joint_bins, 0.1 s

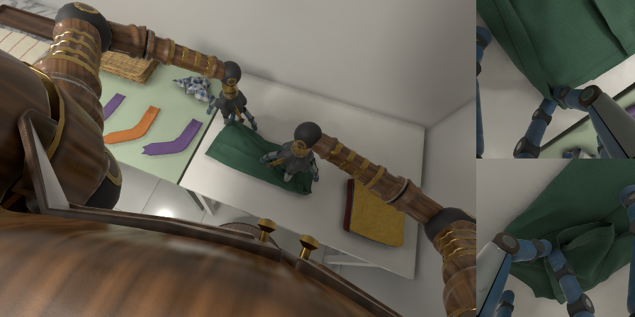R joints 44 47 -109 110 43 -91 74, 484 -46 47, 0 0 -100, 100 0 0, 0, tips 0 -21 177, 115 0 177, 0 -2 176, -116 0 177. L joints 47 79 -125 96 73 -58 57, 622 271 46, -1 0 -100, -100 0 1, 0, tips 0 9 179, 116 0 177, 0 -9 181, -116 0 177. Torso joints 494. Base. Camera 93 24 915, 38 15 -91, 37 -93 0

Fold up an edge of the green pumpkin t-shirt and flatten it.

128 128 128 128 128 128 128 0 128 128 128 128 128 128 128 128 128 128 128 128 129 128 128 130 127 128 129 0 128 128 128 128 128 128 128 128 128 128 128 128 128 128 128 128
